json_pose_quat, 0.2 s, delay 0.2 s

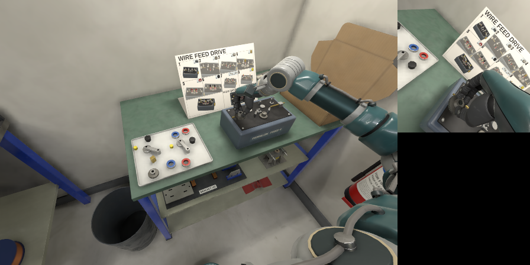R 525 -357 1023, -1 0 -100, 98 18 -1, 10, tips 15 33 124, 24 60 126, 5 56 124, -10 43 56, -22 42 51. Camera 127 -34 1441, 63 -24 -74, -36 -93 0
{"arm": {"position": [0.525, -0.357, 1.023], "rotation": [0.004, -0.638, -0.770, 0.004], "gripper": 0.010, "thumb": [0.015, 0.033, 0.124], "index": [0.024, 0.060, 0.126], "middle": [0.005, 0.056, 0.124], "ring": [-0.010, 0.043, 0.056], "little": [-0.022, 0.042, 0.051]}}

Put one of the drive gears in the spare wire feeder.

{"arm": {"position": [0.533, -0.455, 1.032], "rotation": [0.002, -0.642, -0.767, 0.003], "gripper": 0.000, "thumb": [0.017, 0.046, 0.120], "index": [0.022, 0.049, 0.123], "middle": [0.005, 0.052, 0.123], "ring": [-0.010, 0.042, 0.056], "little": [-0.021, 0.041, 0.051]}}
